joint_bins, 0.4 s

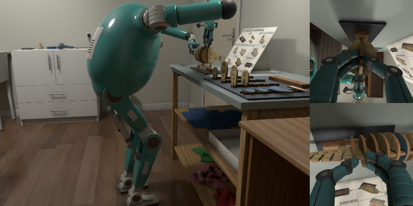R joints 110 54 -63 105 98 -90 0, 479 -50 966, 5 17 -98, 22 96 17, 12, tips 0 -13 144, 12 16 147, -12 16 147. L joints 95 71 -82 77 -19 70 -10, 530 161 904, -20 -86 -47, 97 -23 1, 0, tips 0 9 145, 12 -8 146, -12 -8 146. Torso joints 402. Base. Camera -441 -1494 1017, 35 90 -24, 93 -37 -1

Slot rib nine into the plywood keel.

133 132 130 130 133 122 145 43 128 126 129 128 128 128 128 128 128 128 129 128 129 128 127 128 0 128 128 128 128 128 128 128 128 128 128 128 128 128
